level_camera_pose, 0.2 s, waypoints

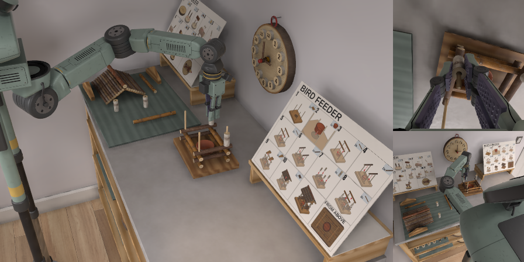R 60 855 1342, 1 100 -2, 58 -2 -81, 18. Base. Camera 982, 0 57 82, 100 -1 0
R515714585501600498558498419018 B500500500

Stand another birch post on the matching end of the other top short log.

R515714585501600498558498419028
